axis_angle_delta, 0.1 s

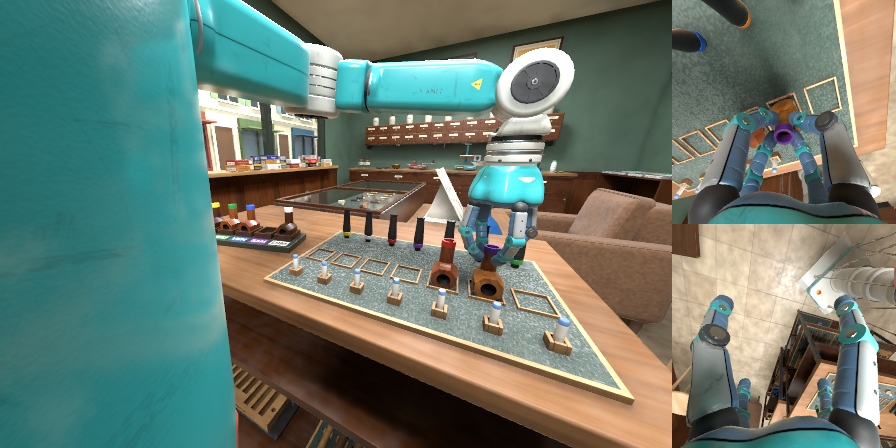R 341 -299 1128, 0 1 -100, 0 100 1, 126, tips 0 -73 123, 72 0 123, 0 72 123, -72 0 123. L 484 219 930, 0 0 -100, 80 -60 0, 20, tips 0 16 123, 16 0 123, 0 -17 123, -16 0 124. Base. Head 58 16. Camera 126 79 1066, 50 82 -28, 85 -53 0

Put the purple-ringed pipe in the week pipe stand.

left position: 0.0 0.0 0.0; rotation: 0.79 -0.07 0.60 0.2; gripper: 0.1; thumb: 0.0 -0.5 0.0; index: -0.6 0.0 0.0; middle: 0.0 0.5 -0.1; ring: 0.6 0.0 0.0
base: 0.0 0.0 0.0
